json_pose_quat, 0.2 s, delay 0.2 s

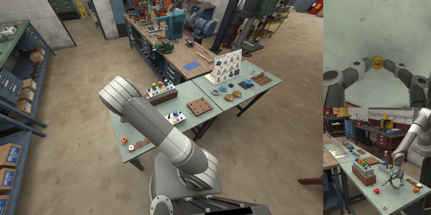R 509 386 60, -1 1 -100, 76 -65 -1, 20, tips 0 -22 175, 30 110 169, 0 21 177, -30 112 167. Base. Camera 13 151 867, 59 -6 -81, -9 -100 0
{"arm": {"position": [0.509, 0.386, 0.060], "rotation": [0.007, -0.909, -0.418, 0.000], "gripper": 0.020, "thumb": [0.000, -0.022, 0.175], "index": [0.030, 0.110, 0.169], "middle": [0.000, 0.021, 0.177], "ring": [-0.030, 0.112, 0.167]}, "base": [0.000, 0.000, 0.000]}

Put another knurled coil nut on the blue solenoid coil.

{"arm": {"position": [0.510, 0.295, 0.111], "rotation": [0.006, -0.784, -0.621, 0.004], "gripper": 0.005, "thumb": [0.000, -0.013, 0.172], "index": [0.030, 0.108, 0.170], "middle": [0.000, 0.008, 0.173], "ring": [-0.030, 0.099, 0.175]}}
